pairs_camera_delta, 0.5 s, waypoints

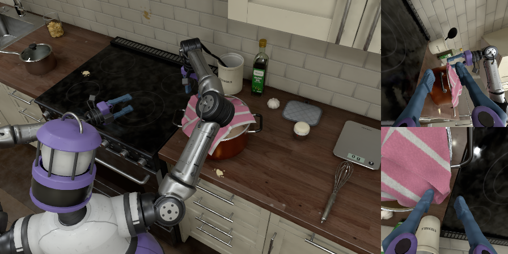R 17 -147 1377, 7 69 72, -82 -37 43, 45. L -251 -95 1330, 81 -40 43, 5 -68 -73, 46. Camera 1056, -7 -69 -72

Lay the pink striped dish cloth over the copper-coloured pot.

R: position x=-19 y=-31 z=-43 | L: position x=+0 y=+0 z=+0 rotation rx=+0.0 ry=+0.0 rz=+0.1
